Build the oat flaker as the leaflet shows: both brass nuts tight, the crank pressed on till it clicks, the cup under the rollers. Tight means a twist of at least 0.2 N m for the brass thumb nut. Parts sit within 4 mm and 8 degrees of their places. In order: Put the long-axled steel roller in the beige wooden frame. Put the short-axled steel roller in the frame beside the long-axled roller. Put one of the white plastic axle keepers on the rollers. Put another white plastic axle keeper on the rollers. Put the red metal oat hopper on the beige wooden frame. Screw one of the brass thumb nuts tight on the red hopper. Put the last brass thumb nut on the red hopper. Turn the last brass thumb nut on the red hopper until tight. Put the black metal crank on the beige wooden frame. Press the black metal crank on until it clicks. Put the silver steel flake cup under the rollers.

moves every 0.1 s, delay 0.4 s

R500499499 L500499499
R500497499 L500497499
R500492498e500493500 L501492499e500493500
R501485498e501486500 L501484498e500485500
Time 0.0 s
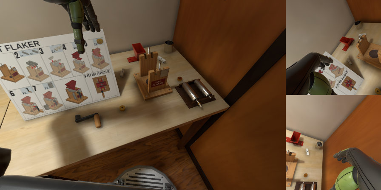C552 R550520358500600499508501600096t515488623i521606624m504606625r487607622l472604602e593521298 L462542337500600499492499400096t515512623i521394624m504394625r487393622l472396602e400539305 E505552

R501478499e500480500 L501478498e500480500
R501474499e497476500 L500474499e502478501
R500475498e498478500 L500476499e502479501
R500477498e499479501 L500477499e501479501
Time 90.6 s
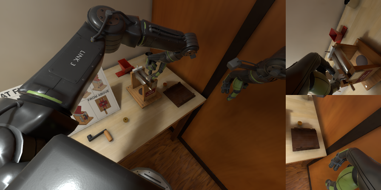C552 R587599332497598482518518597028t515525624i524568625m507569625r490540566l479539559e623542250 L510606365459584465555492417003t517467623i517443625m507455562r490457556l478458551e475537335 E525552

L501498498
hold
L500498497t502485495
L499497497
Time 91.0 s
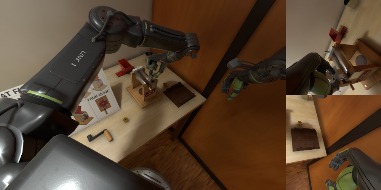C552 R587599332497598482518518597028t515525624i524568625m507569625r490540566l479539559e623542250 L511606364459584465555492417003t517466623i517443625m507455562r490457556l478458551e476537334 E525552

hold
L499499499
L499501499
hold
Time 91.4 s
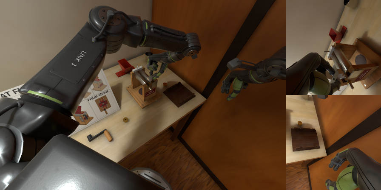C552 R587599332497598482518518597028t515525624i524568625m507569625r490540566l479539559e623542250 L511605364459584465555492417003t517467623i517443625m507455562r490457556l478458551e476537334 E525552

L498501499
L498501499
L499501500
L498501500
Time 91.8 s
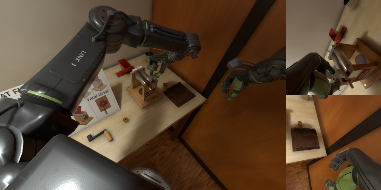C552 R587599332497598482518518597028t515525624i524568625m507569625r490540566l479539559e623542250 L511606364459584465555492417003t517467623i517443625m507455562r490457556l478458551e476537334 E525552

hold
L497499499
hold
L497499498
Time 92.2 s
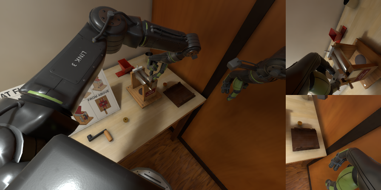C552 R587599332497598482518518597028t515525624i524568625m507569625r490540566l479539559e623542250 L511606364459584465555492417003t517467623i517443625m507455562r490457556l478458551e476537335 E525552

L497498497
L498498498
L499498498t501485495
L498498497
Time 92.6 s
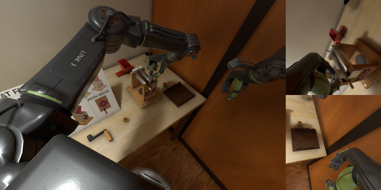C552 R587599332497598482518518597028t515525624i524568625m507569625r490540566l479539559e623542250 L511606364459584465555492417003t517467623i517443625m507455562r490457556l478458551e476537335 E525552

hold
L499500499
hold
L499501499
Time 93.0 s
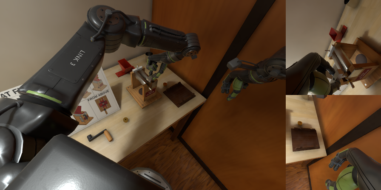C552 R587599332497598482518518597028t515525624i524568625m507569625r490540566l479539559e623542250 L511605363459584465555492417003t517467623i517443625m507455562r490457556l478458551e475536335 E525552

hold
L500501499
hold
L499499498
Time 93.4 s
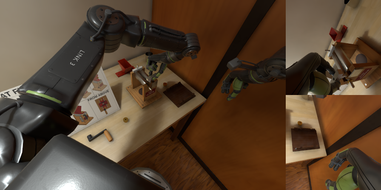C552 R587599332497598482518518597028t515525624i524568625m507569625r490540566l479539559e623542250 L511605363459584465555492417003t517467623i517443625m507455562r490457556l478458551e475537335 E525552

L498498498
hold
L499500499
L499501499
